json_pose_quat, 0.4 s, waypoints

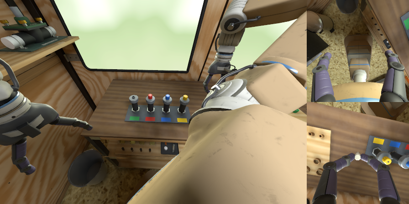R 95 -569 214, -11 9 -99, 72 69 -2, 10, tips 0 -14 146, 0 13 146. L 347 -2 253, 0 0 -100, 0 -100 0, 126, tips 0 75 146, 0 -74 147. Base. Head -52 45. Camera 76 -67 542, 43 -55 -71, -79 -62 0
{"right": {"position": [0.095, -0.569, 0.214], "rotation": [0.068, -0.391, -0.918, -0.019], "gripper": 0.010, "thumb": [0.000, -0.014, 0.146], "index": [0.000, 0.013, 0.146]}, "left": {"position": [0.347, -0.002, 0.253], "rotation": [0.001, -1.000, 0.000, 0.001], "gripper": 0.126, "thumb": [0.000, 0.075, 0.146], "index": [0.000, -0.074, 0.147]}, "base": [0.000, 0.000, 0.000], "head": [-0.907, 0.786]}

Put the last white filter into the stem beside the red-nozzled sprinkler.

{"right": {"position": [0.224, -0.485, 0.213], "rotation": [0.062, -0.525, -0.848, -0.034], "gripper": 0.000, "thumb": [0.000, -0.005, 0.142], "index": [0.000, 0.000, 0.141]}, "left": {"position": [0.348, -0.001, 0.253]}}
